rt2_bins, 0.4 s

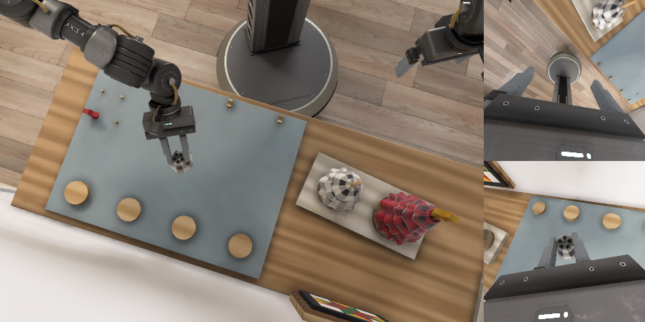R 471 -433 189, 71 -5 -70, -8 -100 0, 29. L 446 100 409, 0 0 -100, 0 -100 0, 110. Base. Camera 667 -325 1182, -15 4 -99, 23 97 0

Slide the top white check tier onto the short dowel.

0 156 194 158 129 129 183 210 128 128 128 128 128 128 0 128 128 128
